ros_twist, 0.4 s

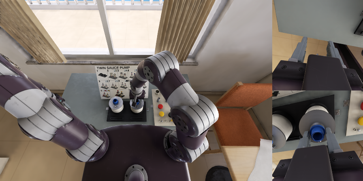R 361 -4 151, 0 -1 -100, 0 -100 1, 43. L 274 467 214, -1 -1 -100, 2 -100 1, 54. Base. Head 0 58. Camera 11 3 862, 53 0 -85, 0 -100 0

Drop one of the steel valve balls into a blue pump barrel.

right_twist: {linear: {x: -0.025, y: -0.079, z: 0.076}, angular: {x: 0.00, y: 0.01, z: 0.49}}
right_gripper: {position: 0.043}
left_twist: {linear: {x: 0.000, y: 0.000, z: 0.000}, angular: {x: 0.00, y: 0.00, z: 0.00}}
left_gripper: {position: 0.054}
cmd_vel: {linear: {x: 0.000, y: 0.000}, angular: {z: 0.000}}
head: {pan: 0.00, tilt: 0.00}
